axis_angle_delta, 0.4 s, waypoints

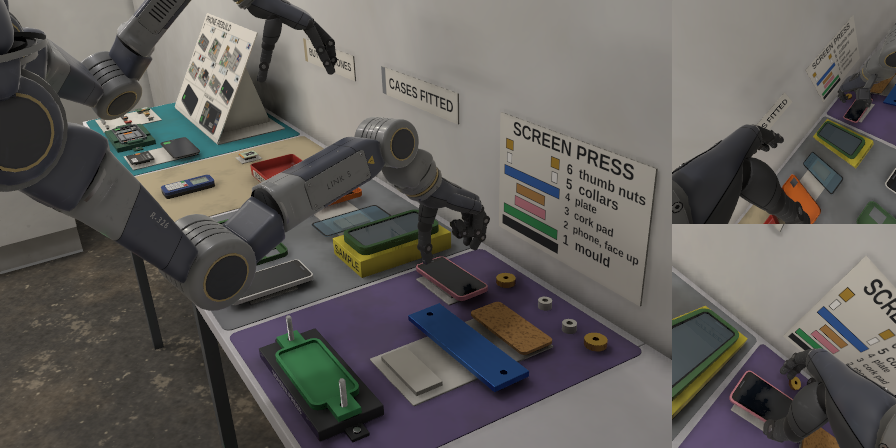R 661 -45 68, 0 0 -100, 100 5 0, 68, tips 15 5 125, 24 88 126, 6 88 125, -10 40 66, -21 39 60. L 555 252 312, 0 -1 -100, -95 31 0, 96, tips 15 12 123, 21 -106 124, 4 -106 125, -13 -107 122, -28 -104 102. Base. Camera 107 -877 610, 36 82 -44, 89 -44 -9

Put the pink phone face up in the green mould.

right position: 0.0 -0.2 -4.6; rotation: 0.27 -0.95 -0.18 0.2; thumb: 0.0 0.1 0.0; index: 0.0 0.0 0.0; middle: 0.0 0.0 0.0; ring: 0.0 0.0 0.0; little: 0.0 0.0 0.0
left position: 0.0 0.0 0.0; rotation: 0.69 -0.71 -0.13 0.1
